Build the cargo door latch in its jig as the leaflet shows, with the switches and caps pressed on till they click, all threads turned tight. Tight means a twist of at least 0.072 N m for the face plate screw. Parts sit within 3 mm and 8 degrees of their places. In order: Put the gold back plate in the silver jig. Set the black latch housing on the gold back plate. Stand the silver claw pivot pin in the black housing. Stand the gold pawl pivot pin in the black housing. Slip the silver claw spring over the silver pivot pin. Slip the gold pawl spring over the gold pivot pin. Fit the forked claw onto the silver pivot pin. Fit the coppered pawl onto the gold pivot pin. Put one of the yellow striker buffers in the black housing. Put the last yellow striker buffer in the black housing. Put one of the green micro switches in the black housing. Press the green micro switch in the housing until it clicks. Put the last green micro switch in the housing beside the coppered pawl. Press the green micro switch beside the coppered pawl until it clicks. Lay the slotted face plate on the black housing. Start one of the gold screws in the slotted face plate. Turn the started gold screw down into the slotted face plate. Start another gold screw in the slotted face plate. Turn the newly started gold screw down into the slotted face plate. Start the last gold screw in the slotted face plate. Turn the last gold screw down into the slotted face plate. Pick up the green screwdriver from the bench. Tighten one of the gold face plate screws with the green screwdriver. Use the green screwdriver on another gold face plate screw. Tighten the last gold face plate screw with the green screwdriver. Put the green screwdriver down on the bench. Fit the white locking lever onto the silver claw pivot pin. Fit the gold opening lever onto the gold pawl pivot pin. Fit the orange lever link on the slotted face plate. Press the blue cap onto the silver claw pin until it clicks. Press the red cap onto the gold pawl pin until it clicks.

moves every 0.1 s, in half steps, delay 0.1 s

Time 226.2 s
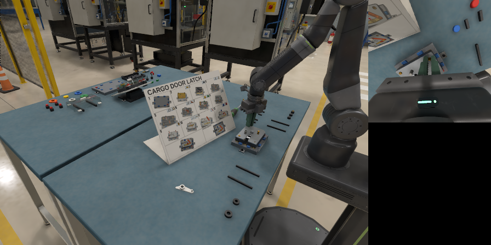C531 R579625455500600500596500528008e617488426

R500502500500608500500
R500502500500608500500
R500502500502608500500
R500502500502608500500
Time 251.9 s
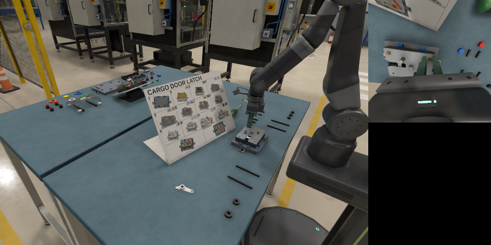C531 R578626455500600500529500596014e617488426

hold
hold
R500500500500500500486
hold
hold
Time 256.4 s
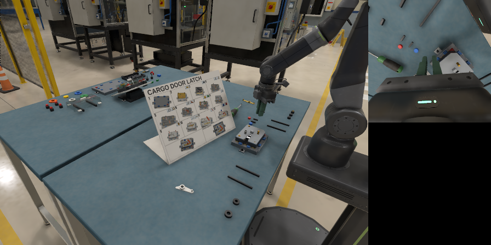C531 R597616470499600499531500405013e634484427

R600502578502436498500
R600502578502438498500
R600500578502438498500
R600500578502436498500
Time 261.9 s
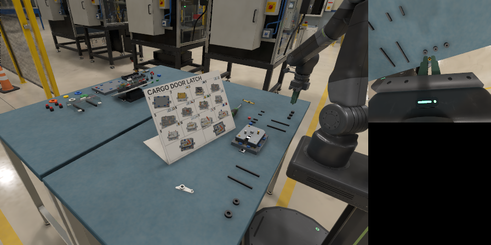C531 R647616500501600500571499570008e644486442

R447500440500414502500
R445500439500414500500
R445500439500414500500
R447500440498414502500
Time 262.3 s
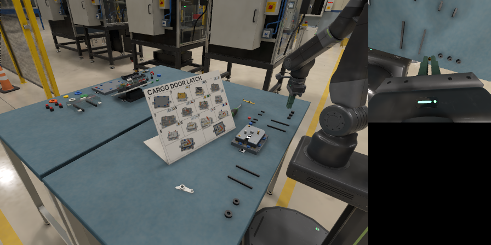C531 R635616486501600501513499599008e643484432

R447500440498414502500
R447498440500414502500
R445498439500414502500
R445500439498414500500
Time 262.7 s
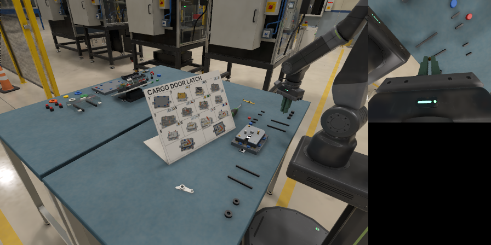C531 R621616471500600501442500581008e645483421

R445500439498414500500
R445500439498414502500
R447500440498414502500
R446500442498414502500
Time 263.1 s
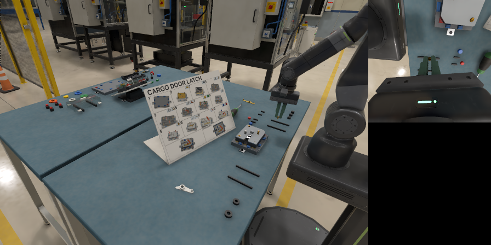C531 R610616458501600501404501528008e646483418

R444500441498414502500
R445500439498414502500
R445498439498414502500
R445498439498414502500
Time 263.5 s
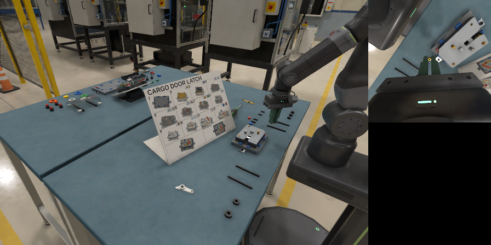C531 R598616444500600500407500463008e645483417

R445500439500414500500
R444500441500416500500
R444500441498416502500
R448504446498422502500
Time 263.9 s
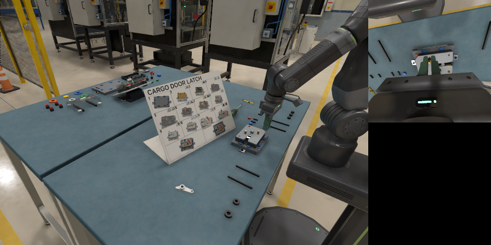C531 R586616431500600501449501414008e639483416

R455510453498432500500
R471522469498454500500
R485530486498478500500
R494520497
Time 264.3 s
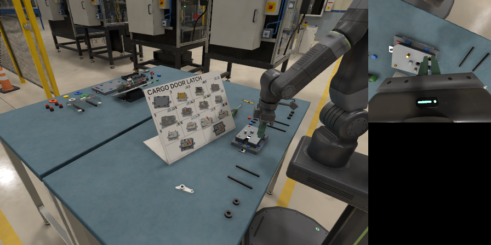C531 R580620424501600500484500401008e629485413

R498506500
R502500500500500502500
hold
hold
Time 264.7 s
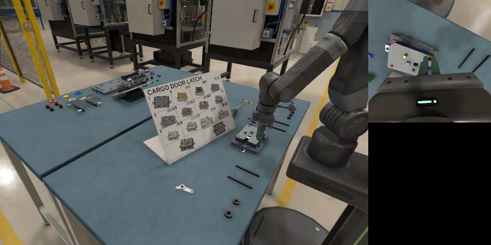C531 R579621424500600500484500401008e628485413

hold
hold
R502498502
hold
R502500502
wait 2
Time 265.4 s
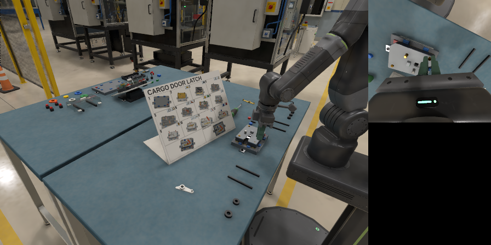C531 R580621424500600500484500401008e628485413

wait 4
R498500500
R494502501
R492504503
R492506503
R492506501
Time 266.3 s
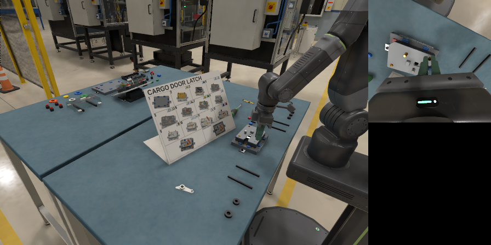C531 R578622424500600500484500401008e627485413

R492504501
R494504501
R498506502
R502508502
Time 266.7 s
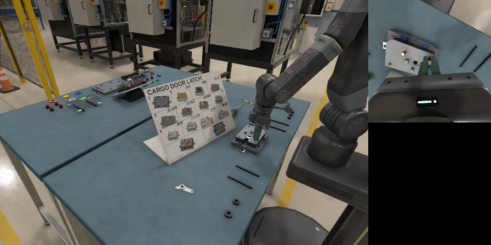C531 R576623424500600500484500401008e624486413

R502508500
R502508500
R500508500
R500506500
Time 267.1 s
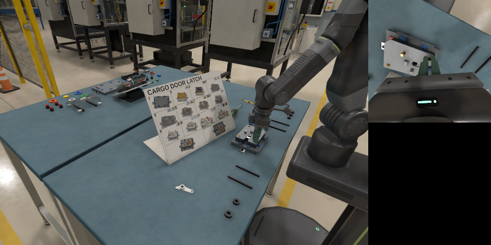C531 R577625425500600500484500401008e621487413

R500500500
hold
hold
hold
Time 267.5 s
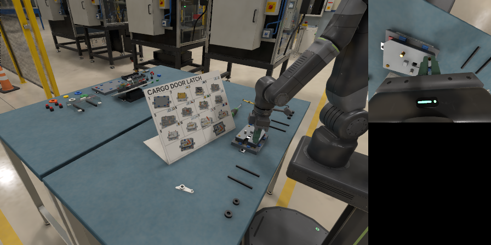C531 R577625425500600500484500401008e621487413

hold
hold
R500500500500508500500
R500500500500546500500
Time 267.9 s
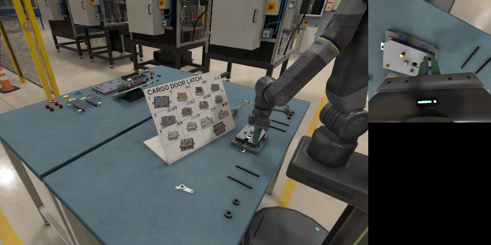C531 R577625425500600500483500401008e621487413

R500502500500586500500
R500502500500604500500
R500502500500608500500
R500502500500608500500
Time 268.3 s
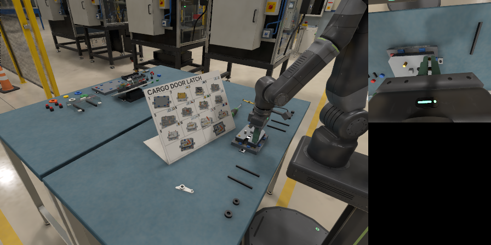C531 R577625425500600500427500431008e621487413

R500502500500608500500
R500502500500608500500
R500502500500608500500
R500502500500610500500
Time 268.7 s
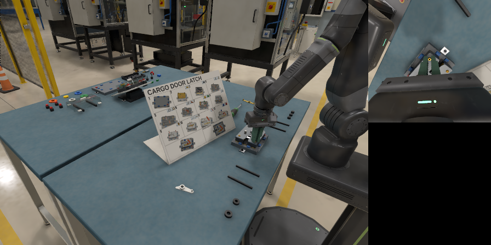C531 R577625425500600500400500506008e621487413

R500502500500610500500
R500502500500608500500
R500502500500608500500
R500502500500608500500
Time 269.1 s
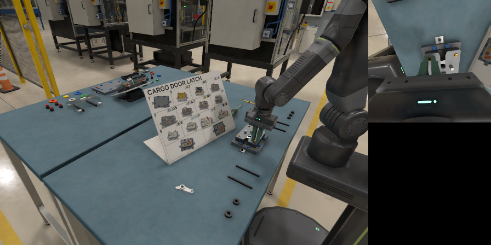C531 R577625425500600500430500571008e621487413

R500502500500608500500
R500502500500608502500
R500502500500608502500
R500502500500608500500
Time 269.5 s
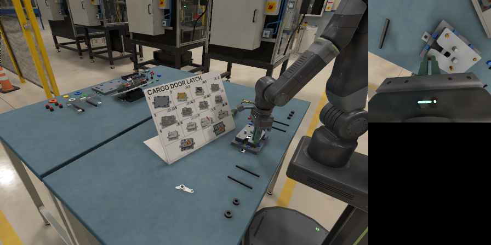C531 R577625425500600500515500599008e621487413

R500502500500608500500
R500502500500608500500
R500502500500610500500
R500502502500610500500
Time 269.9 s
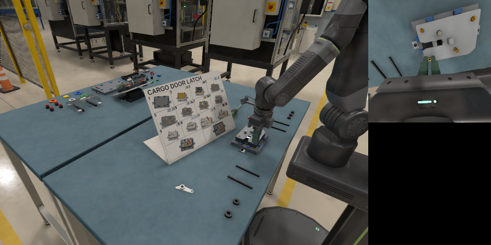C531 R577625424500600500583500556008e621487413

R500502502500608502500
R500502502500608502500
R500502500500608500500
R500502500500608500500
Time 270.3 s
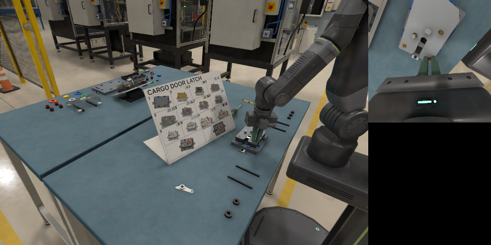C531 R577626424500600500597500477007e621487413

R500502500500608500500
R500502502500608500500
R500502502500602500500
R500502502500564500500
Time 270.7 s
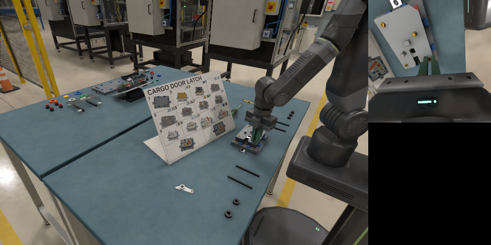C531 R577626425500600500549500413008e621487413

hold
hold
hold
R500500500500500500500
hold
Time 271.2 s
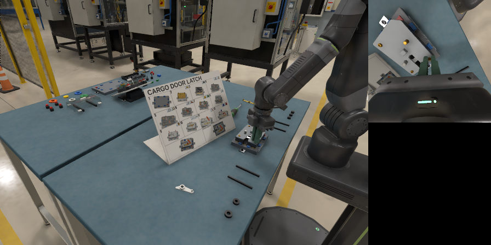C531 R577626425501600500532500405007e621487413

hold
hold
R500500500500500500510
R500500502500500500506
hold
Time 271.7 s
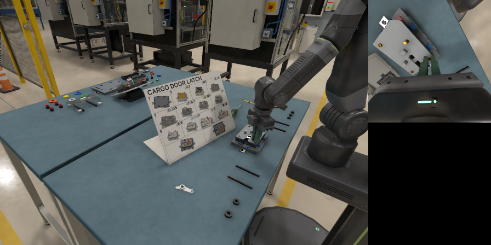C531 R577626425501600500532500405007e621487413

hold
hold
R502500500
R502500500500482502500
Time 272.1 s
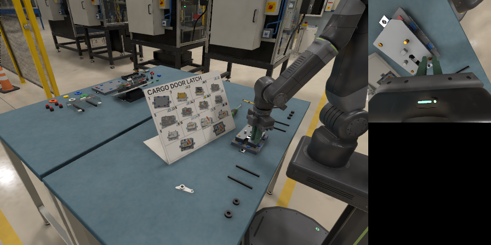C531 R576626425501600500532500405013e620487413

R502500500500440502500
R502498500500406500500
R502498500500392500500
R502500500500390500500
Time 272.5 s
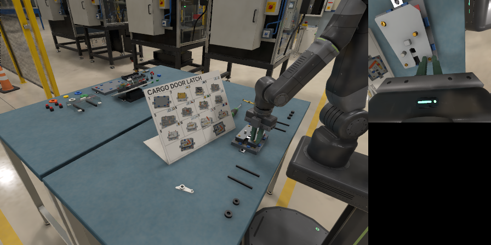C531 R577625425500600500574500433013e621487413

R502500500500392500500
R500500500500392500500
R500500500500390500500
R500500500500390500500
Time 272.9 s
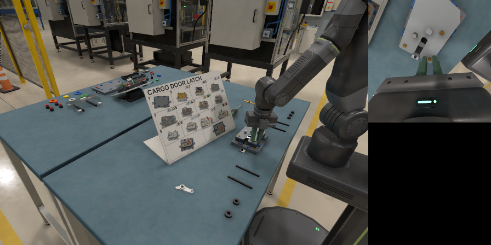C531 R577626424500600500598500521013e621487413

R502498502500392500500
R502498502500392500500
R502500500500392500500
R500500500500392500500
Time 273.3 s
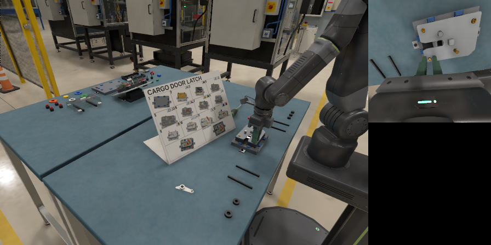C531 R577626425500600500551500586013e621487413

R500500500500390500500
R502500500500390500500
R502500500500392500500
R500498502500392500500
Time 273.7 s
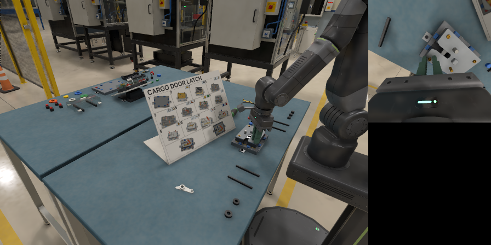C531 R577626424500600500480500598013e621487413

R500498502500392500500
R502500500500390500500
R502500500502390500500
R500500500502392500500
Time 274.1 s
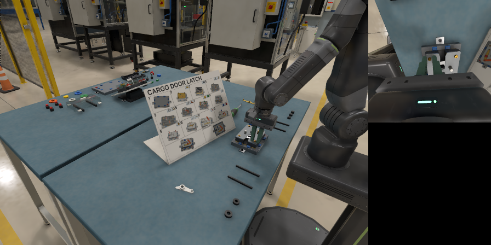C531 R577626425500600500414500551013e621487413

R500500500500392500500
R502500500500390500500
R502500500500392500500
R500498500500392500500
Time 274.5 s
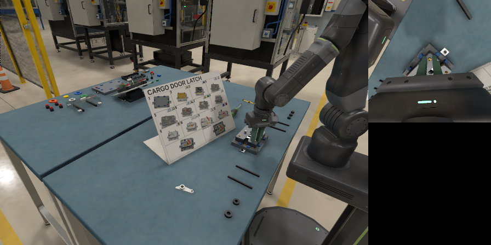C531 R577626424500600500408500461013e621487413

R500498502500390500500
R502500502500390500500
R502500500498392500500
R500500500498410500500
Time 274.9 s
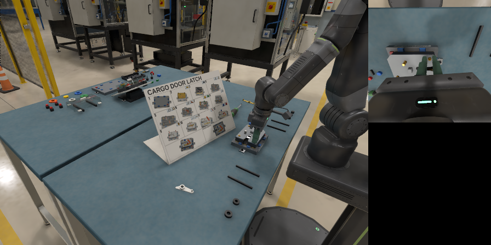C531 R577626425500600500457500410013e621487413

R500500500500452500500
R502500500500486500500
hold
R502498502500500500486
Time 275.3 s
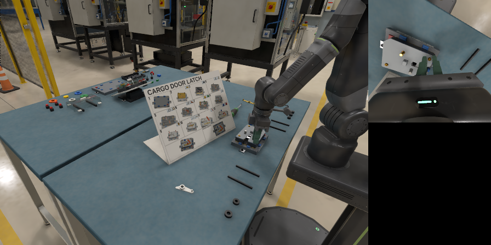C531 R577626424500600500488500401013e621487413

hold
R500500500
R500500500
hold
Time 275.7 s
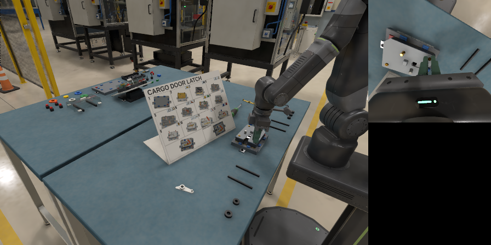C531 R577626425500600500488500401008e621487413

hold
R500500500500518502500
R500502500500560502500
R500502500500594500500
R500502500500608500500
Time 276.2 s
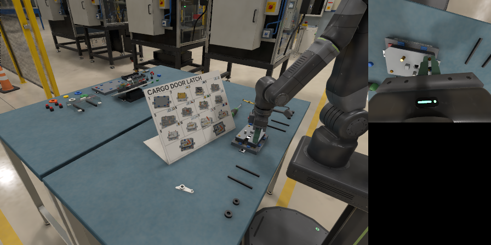C531 R577626425500600500450500413008e621487413

R500502500500610500500
R500502500500608500500
R500502500500610500500
R500502500500610500500
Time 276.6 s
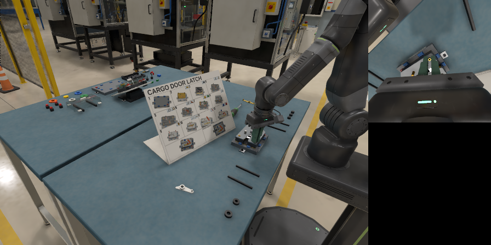C531 R577626425500600500402500479008e621487413

R500502500500610500500
R500502500500610500500
R500502500500610500500
R500502500500608500500
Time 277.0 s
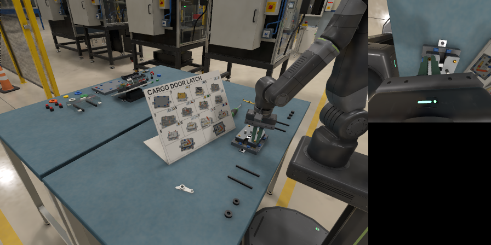C531 R577626425500600500419500558008e621487413

R500502500500608500500
R500502500500610500500
R500502500500610500500
R500502500500610500500
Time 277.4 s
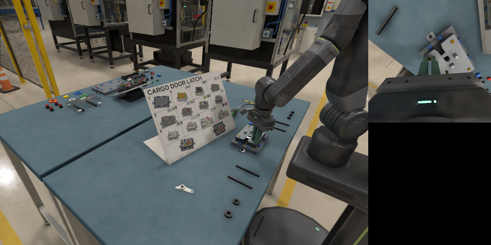C531 R577626425500600500488500599008e621487413

R500502500500610502500
R500502500500610502500
R500502500500610500500
R500502500498610500500
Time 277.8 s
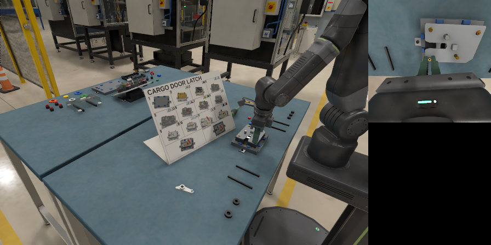C531 R577626425500600501558500582008e621487413

R500502500500608502500
R500502500500608500500
R500502500500610500500
R500502500500610500500
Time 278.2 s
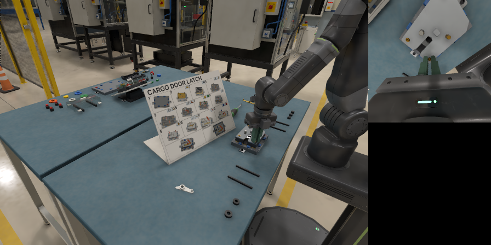C531 R577626425500600500600500502008e621487413

R500502500500610502500
R500502500500610502500
R500502500500610500500
R500502500500610500500
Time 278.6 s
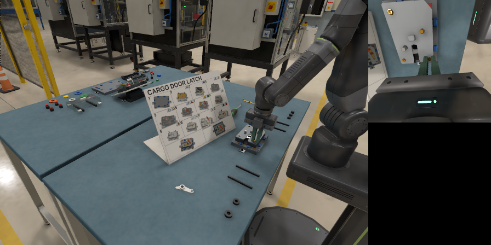C531 R577626425500600500569500427008e621487413

R500502500500592500500
R500502500500550500500
hold
hold
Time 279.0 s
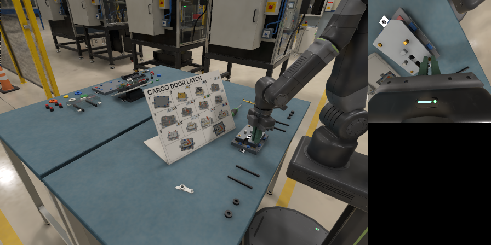C531 R577626425500600500532500405008e621487413

R500502500500500500510
R500502500500500500506
hold
hold
R502500500500496500500
